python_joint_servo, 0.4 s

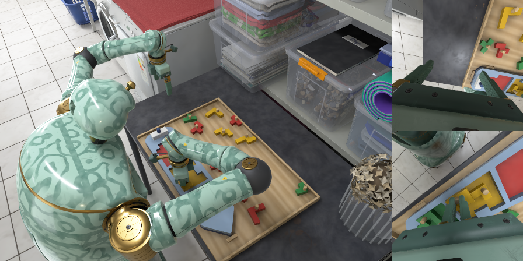R joints 116 12 -106 126 -117 87 -69, 354 -12 59, -1 0 -100, 38 92 0, 10. L joints 107 72 -77 109 139 -127 82, 494 383 170, 0 0 -100, -1 -100 0, 110. Torso joints 160. Base. Camera 131 -606 1014, 30 60 -74, 85 -52 -7
right.servo_j([2.022, 0.204, -1.853, 2.202, -2.049, 1.523, -1.213])
right.gripper.move(0.010)
left.servo_j([1.870, 1.262, -1.345, 1.903, 2.428, -2.216, 1.429])
left.gripper.move(0.110)
torso.move(0.160)
base.move(0.000, 0.000, 0.000)

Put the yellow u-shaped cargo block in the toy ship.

right.servo_j([2.008, 0.204, -1.870, 2.199, -2.069, 1.510, -1.205])
right.gripper.move(0.000)
left.servo_j([1.869, 1.261, -1.345, 1.902, 2.428, -2.215, 1.429])
